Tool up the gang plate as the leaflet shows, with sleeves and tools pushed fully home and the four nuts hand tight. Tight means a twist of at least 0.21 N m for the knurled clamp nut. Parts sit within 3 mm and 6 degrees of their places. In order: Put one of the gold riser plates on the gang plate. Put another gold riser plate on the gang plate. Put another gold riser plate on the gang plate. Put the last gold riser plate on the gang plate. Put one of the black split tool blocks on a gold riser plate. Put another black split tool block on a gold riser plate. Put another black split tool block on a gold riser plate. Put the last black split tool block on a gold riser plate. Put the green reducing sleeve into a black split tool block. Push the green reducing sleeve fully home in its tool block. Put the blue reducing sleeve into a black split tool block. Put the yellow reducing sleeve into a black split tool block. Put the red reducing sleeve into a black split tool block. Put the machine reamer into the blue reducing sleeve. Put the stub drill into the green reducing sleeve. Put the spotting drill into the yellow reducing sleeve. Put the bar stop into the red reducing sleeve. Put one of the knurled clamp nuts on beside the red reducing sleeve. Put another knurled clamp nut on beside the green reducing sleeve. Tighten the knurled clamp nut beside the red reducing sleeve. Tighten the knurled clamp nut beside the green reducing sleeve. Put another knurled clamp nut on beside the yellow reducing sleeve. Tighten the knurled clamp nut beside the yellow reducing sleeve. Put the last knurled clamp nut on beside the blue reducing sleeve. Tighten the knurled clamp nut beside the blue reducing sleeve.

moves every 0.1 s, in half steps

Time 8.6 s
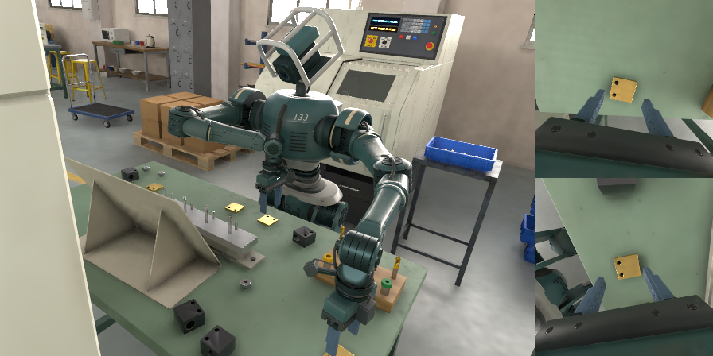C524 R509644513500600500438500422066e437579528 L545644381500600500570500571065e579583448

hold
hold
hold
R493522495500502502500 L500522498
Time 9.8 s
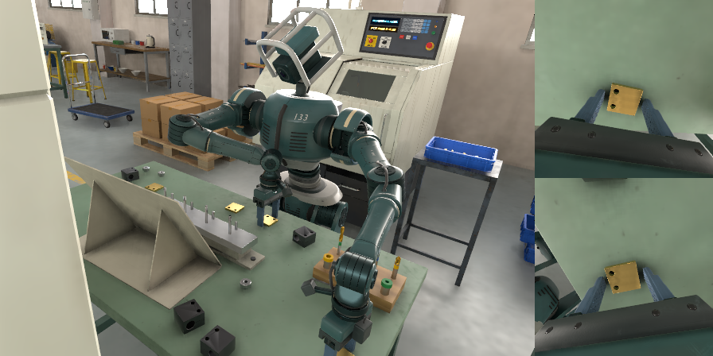C524 R507656511500600500436500423066e437586528 L545656381500600500570500572065e576589448

R500500500500500500471 L500500500500500500471
hold
hold
hold
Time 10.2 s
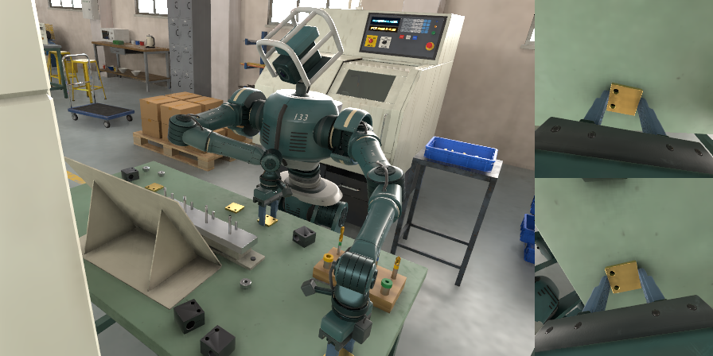C524 R507656511500600500436500423050e437586528 L545656381500600500570500572050e576589448

hold
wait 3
R494476497500494500500 L495480505500502500500
R483452495500484500500 L489460516500506500500
R454436487500460500500 L474448542500518500500
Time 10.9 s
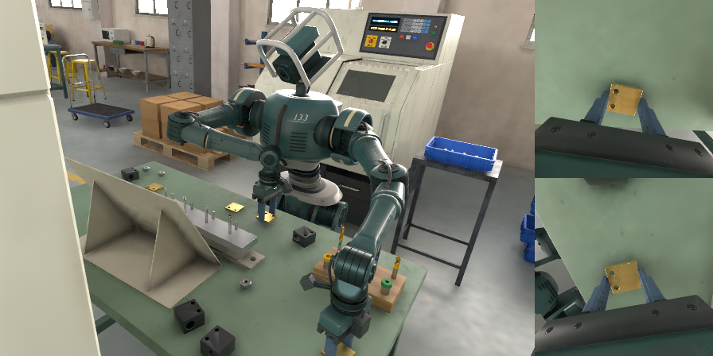C524 R506651511500600500440500420049e435583529 L544652382500600500571500570049e579586448

R427430476500434500500 L457446565500530500500
R410430471500420500500 L444448581502540500500
R400434467502414502500 L438452592502544500500
R394440466502412502500 L437456596502546500500
